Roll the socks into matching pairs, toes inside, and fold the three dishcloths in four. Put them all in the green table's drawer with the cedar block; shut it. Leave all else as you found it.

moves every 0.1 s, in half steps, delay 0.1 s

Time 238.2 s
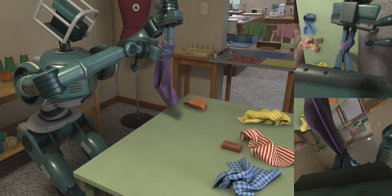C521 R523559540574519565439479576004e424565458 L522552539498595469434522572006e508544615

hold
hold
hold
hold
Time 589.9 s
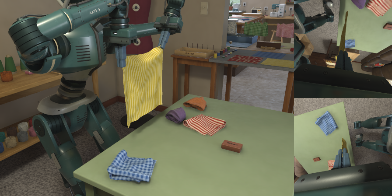C521 R478562488500600500416500554002e422527441 L514555541469582452582498443002e530543634

hold
hold
hold
hold
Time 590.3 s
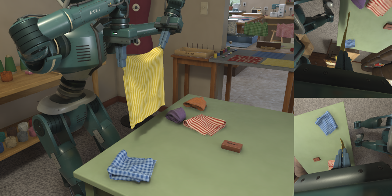C521 R477562488500600500416500554002e422527441 L514554541469582452582498443002e530543634

hold
hold
hold
hold
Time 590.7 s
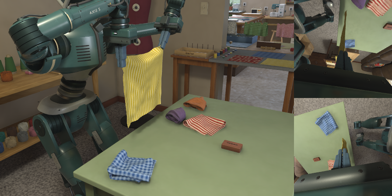C521 R477562488500600500416500554002e422527441 L514554541469582452582498443002e530543634

hold
hold
hold
hold
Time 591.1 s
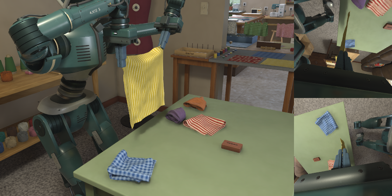C521 R477562488500600500416500554002e422527441 L514554541469582452582498443002e530543634

hold
hold
hold
hold
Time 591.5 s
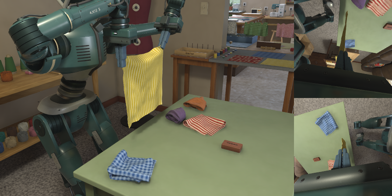C521 R477562488500600500416500554002e422527441 L514554541469582452582498443002e530543634

hold
hold
hold
hold
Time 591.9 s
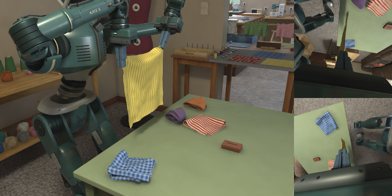C521 R477562488500600500416500554002e422527441 L514554541469582452582498443002e530543634

hold
hold
hold
hold
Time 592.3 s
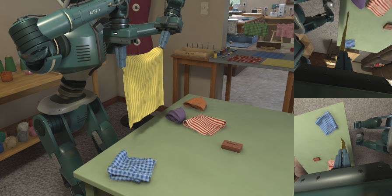C521 R477562488500600500416500554002e422527441 L514554541469582452582498443002e530543634

hold
hold
R487506509502500503500 L487504509502500503500
R470512520504500507500 L472510519504500507500
